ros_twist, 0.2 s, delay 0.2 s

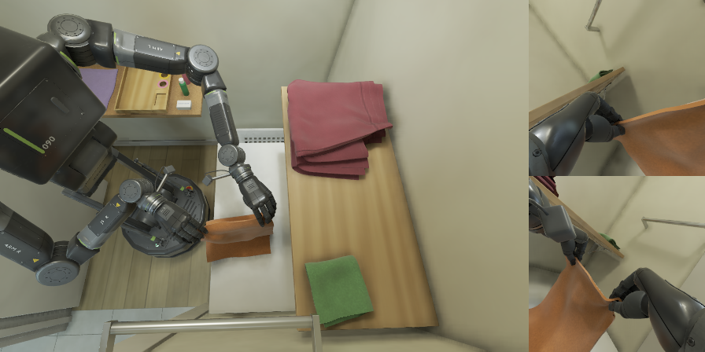R 484 -74 234, 68 -10 -73, 70 -21 68, 0, tips 15 39 126, 21 54 126, 4 50 126, -12 48 122, -28 49 109. L 641 27 235, 55 -40 -73, -60 43 -68, 0, tips 15 -39 126, 22 -52 126, 3 -51 126, -13 -47 122, -27 -49 109. Base. Camera 692 -132 987, -13 37 -92, 92 38 3

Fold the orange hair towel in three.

right_twist: {linear: {x: 0.044, y: -0.065, z: -0.085}, angular: {x: 0.04, y: 0.20, z: -0.12}}
right_gripper: {position: 0.000}
right_thumb: {thumb_x: 0.000, thumb_y: 0.000, thumb_z: 0.000}
right_index: {index_x: 0.000, index_y: 0.000, index_z: 0.000}
right_middle: {middle_x: 0.000, middle_y: 0.000, middle_z: 0.000}
right_ring: {ring_x: 0.000, ring_y: 0.000, ring_z: 0.000}
right_little: {little_x: 0.000, little_y: 0.000, little_z: 0.000}
left_twist: {linear: {x: 0.042, y: -0.065, z: -0.085}, angular: {x: 0.11, y: 0.13, z: 0.03}}
left_gripper: {position: 0.000}
left_thumb: {thumb_x: 0.000, thumb_y: 0.000, thumb_z: 0.000}
left_index: {index_x: 0.000, index_y: 0.000, index_z: 0.000}
left_middle: {middle_x: 0.000, middle_y: 0.000, middle_z: 0.000}
left_ring: {ring_x: 0.000, ring_y: 0.000, ring_z: 0.000}
left_little: {little_x: 0.000, little_y: 0.000, little_z: 0.000}
cmd_vel: {linear: {x: 0.000, y: 0.000}, angular: {z: 0.00}}
